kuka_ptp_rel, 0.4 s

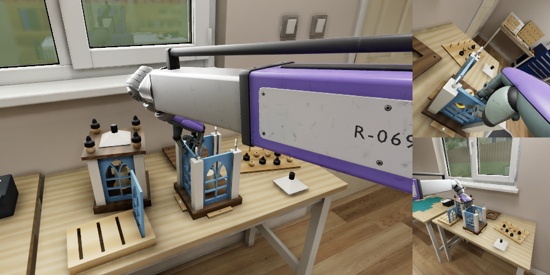R joints -17 82 222 -35 -93 108, 733 99 185, 1 1 -100, 2 -100 -1, 0, tips 15 39 122, 24 53 121, 6 54 123, -7 28 65, -17 30 60. Torso joints 708. Base. Camera 107 312 550, 82 -35 -44, -38 -92 1

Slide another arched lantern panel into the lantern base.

PTP_REL {A1 -0.03, A2 -0.38, A3 0.9, A4 0.01, A5 0.29, A6 0.24}
GRIP(0.6)
SET_thumb({thumb_x -2.9, thumb_y -18.3, thumb_z 10.3})
SET_index({index_x 2.2, index_y 8.3, index_z 2.6})
SET_middle({middle_x 0.7, middle_y 9.9, middle_z 4.9})
SET_ring({ring_x 0.5, ring_y -0.1, ring_z 1.5})
SET_little({little_x -1.9, little_y -0.4, little_z -1.6})
